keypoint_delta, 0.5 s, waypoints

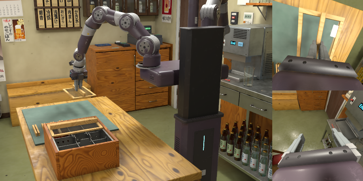R 513 285 2164, -15 50 85, 92 -24 30, 94. L -355 509 1826, -12 97 21, 88 1 48, 13. Base. Camera 1464, 0 28 96, 100 0 0

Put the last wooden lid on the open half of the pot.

R500500499500500501500500501 L489456364471500486501500489 B500500500
